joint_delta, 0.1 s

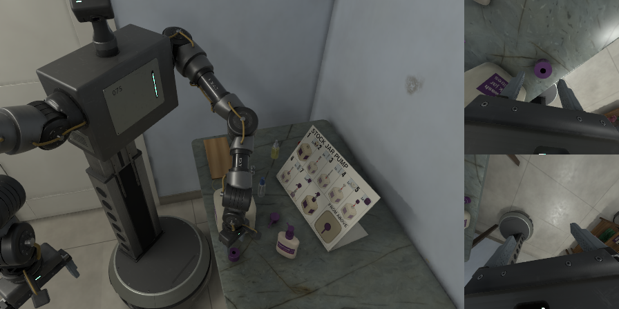R joints -12 119 10 119 -73 23 128, 365 -518 464, 0 0 -100, 0 -100 0, 110. L joints 69 -10 -113 54 -63 -5 148, 502 -14 81, -1 0 -100, -15 -99 0, 66. Torso joints 883. Base. Camera 853 -550 1189, -39 59 -71, 83 56 0

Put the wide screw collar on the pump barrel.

R500501501500500502500500 L477491507460509489489500 T499 B500500500
